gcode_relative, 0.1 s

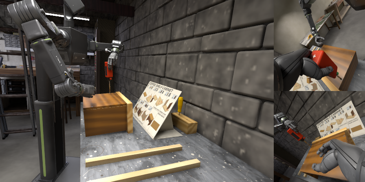R 282 -279 249, -47 85 -22, 88 45 -13, 30, tips 12 18 104, 18 61 105, 3 61 106, -10 62 102, -23 63 92. L 350 -10 353, -3 -3 -100, 2 100 -3, 29, tips 37 -20 102, 16 -66 104, 3 -56 103, -9 -36 47, -18 -35 42. Base. Camera 605 -1073 406, -6 98 -19, 100 7 5

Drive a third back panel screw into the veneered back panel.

T2 G91 G1 X0.3 Y0.4 Z-1.1 A0.0 B0.1 C0.1 S14.1
